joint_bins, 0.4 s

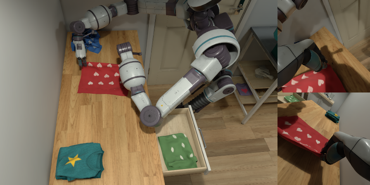R joints 104 31 -79 70 108 -68 -60, 840 -76 883, 0 -1 -100, -1 100 -1, 0, tips 22 46 153, 31 63 155, 7 61 153. L joints 80 31 -62 119 72 -74 -14, 540 -84 883, 0 1 -100, -2 100 1, 0, tips 20 -46 153, 30 -60 154, 4 -58 153. Torso joints 425. Base. Camera 595 1064 2019, -9 -61 -79, -100 7 5

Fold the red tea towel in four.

121 135 128 124 131 128 114 0 128 128 128 128 128 128 128 128 128 125 114 120 116 115 133 129 0 128 128 128 128 128 128 128 128 128 127 128 128 128
